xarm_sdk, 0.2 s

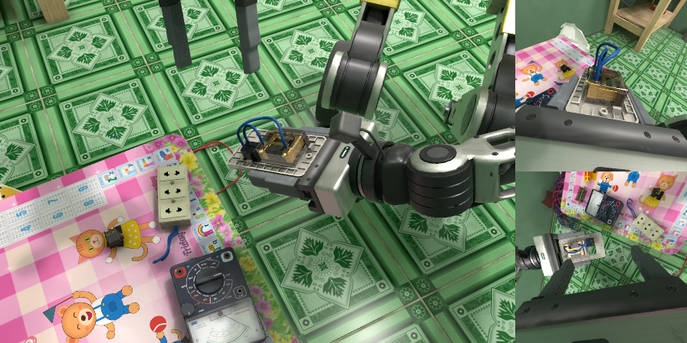R 405 -269 603, 40 27 -87, -14 -92 -35, 93. L 445 -177 502, -16 -89 -43, -98 18 -1, 70. Camera 802 -75 1022, -52 -18 -83, -34 94 0
right.set_servo_cartesian([404.9, -268.6, 603.3, -157.9, -19.5, -16.5])
right.set_gripper_position(718)
left.set_servo_cartesian([445.1, -177.1, 501.7, -178.1, -64.6, -102.3])
left.set_gripper_position(539)

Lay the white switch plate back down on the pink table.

right.set_servo_cartesian([410.4, -241.6, 612.9, -153.4, -20.0, -20.1])
left.set_servo_cartesian([441.6, -200.7, 513.7, -177.9, -64.6, -102.4])
left.set_gripper_position(506)
